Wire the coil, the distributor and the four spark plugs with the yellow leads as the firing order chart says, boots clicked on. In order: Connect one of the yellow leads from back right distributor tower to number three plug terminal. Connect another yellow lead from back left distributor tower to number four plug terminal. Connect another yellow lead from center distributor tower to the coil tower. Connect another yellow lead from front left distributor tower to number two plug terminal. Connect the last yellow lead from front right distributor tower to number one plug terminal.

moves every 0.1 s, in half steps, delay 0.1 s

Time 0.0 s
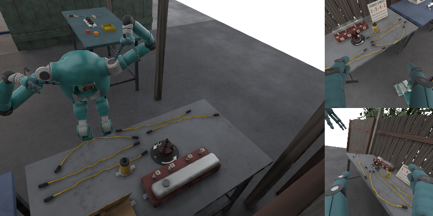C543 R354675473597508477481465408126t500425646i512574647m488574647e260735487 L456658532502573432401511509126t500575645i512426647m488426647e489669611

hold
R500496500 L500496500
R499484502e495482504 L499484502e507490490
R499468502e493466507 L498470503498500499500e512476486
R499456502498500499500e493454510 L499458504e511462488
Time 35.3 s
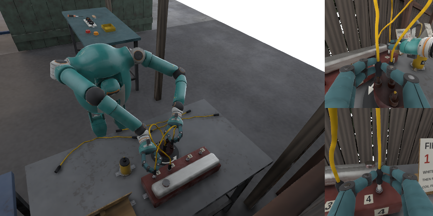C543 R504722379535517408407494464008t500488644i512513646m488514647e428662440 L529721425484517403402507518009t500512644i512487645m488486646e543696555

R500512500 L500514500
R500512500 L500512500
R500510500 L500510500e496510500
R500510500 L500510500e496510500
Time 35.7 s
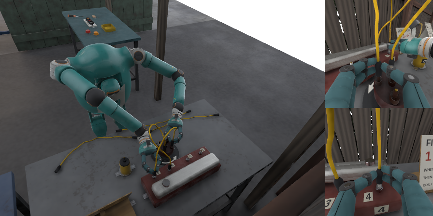C543 R504724379535518408407494463008t500488644i512513646m488514647e428663440 L529723425484517403402507518009t500512644i512487645m488486646e542701555

R501512498 L501512498e491516499
R499512497 L500512500e488520500
R500514500t500519490i500484493m500483492 L500512500t500482491i500514494m500516494e490520501
R500518500t500522488i500482491m500481491 L499516497t500479489i500516493m500518492e490520501
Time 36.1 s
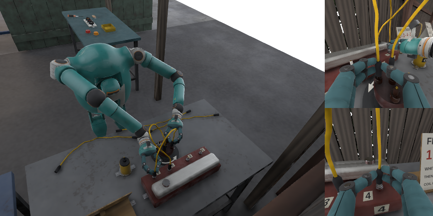C543 R504726379535517408407494464008t500488644i512513646m488514646e429666441 L529725425484517403402507518009t500512644i512487645m488486646e539705555

R500522500t500525486i500480490m500479490 L501518498t500477487i500518492m500520491
R500520500i500479490m500478490 L501518498502500501500t500476486i500519491m500521490
R500524500 L501522498
R501528498 L501526498
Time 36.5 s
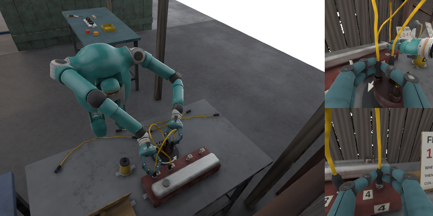C543 R504727379535516408407494464007t500489644i512513646m488513646e429667441 L529726425484516403402507517008t500512643i512487645m488487646e538707555

R501532498 L501528498
R500534500 L502532497
R501534498 L502536497
R499536497 L502534497
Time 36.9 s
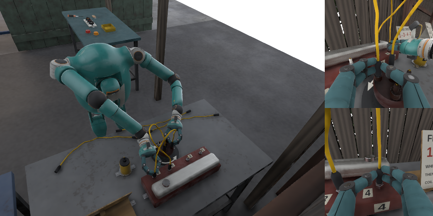C543 R504728379535515408407494464007t500489644i512513646m488513646e429670442 L529728425484515402402507517008t500512643i512487645m488487646e535711555

R502504497503500502500 L503504495503500499500
L503504495504500500500
hold
hold
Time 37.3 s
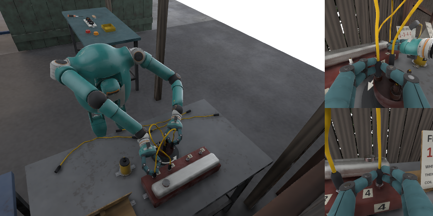C543 R504728379535516408407494464007t500489644i512513646m488513646e429669441 L529727425484516403402507517008t500512643i512487645m488487646e537709556

hold
hold
R499504497504500500500 L502504497
L500504496502500501500
hold
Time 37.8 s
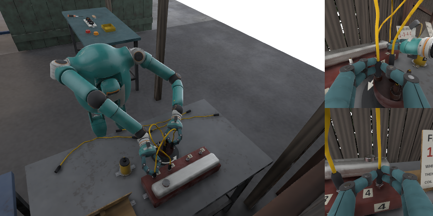C543 R504728379535517408407494464007t500489644i512513646m488513646e429667441 L529727425484516403402507517008t500512643i512487645m488487646e538708556

hold
L501502498
hold
hold
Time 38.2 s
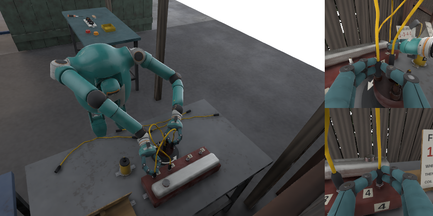C543 R504728379535517408407494464007t500489644i512513646m488513646e429667441 L529727425484517403402507517008t500512643i512487645m488487646e538708556

hold
L501500498
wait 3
Rt500525486i500479490
Rt500522488i500482492m500481491 L501502498t500480489i500516493m500518492
Rt500509495i500492496m500492496 L499504497t500492496i500506497m500508497
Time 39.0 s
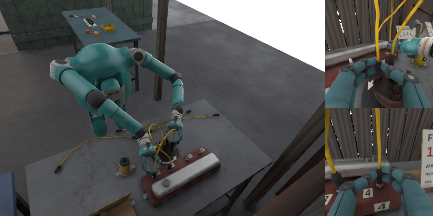C543 R504728379535517408407494464007t500489644i512513646m488513646e429667441 L529727425484517403402507517008t500512643i512487645m488487646e538707556

Rt500495501i500504500m500503500 L500506496t500505501i500496501m500497500
Rt500491501i500507500m500506500 Lt500509502i500493502m500493501
R501506498t500490502i500508501m500507501 Lt500509502i500492502m500493501
Ri500505501 Lt500507502
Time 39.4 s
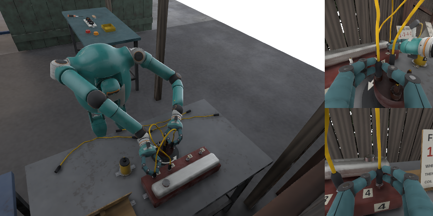C543 R504728379535517408407494464014t500484644i512516646m488516646e429667441 L529727425484517403402507517015t500516644i512484646m488484646e537708556

Rt500498500m500502500 Lt500502500i500498500
Ri500499500 Lm500499500
R499496506t500501500i500499500 L500500507t500499500m500501500
R495488516 L502496513
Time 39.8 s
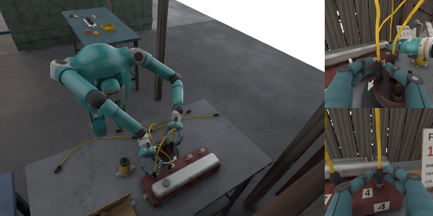C543 R504728379535518408407494464024t500479645i512520647m488520647e429667441 L529728424484517403402507517025t500522645i512480647m488480646e537708556

R489470526503500502500 L502492524503502499500
R486450538510500503500 L500490539
R481440540523502509500 L496488546508508498500
R477444535537504515500 L492488542518514497500m500499500
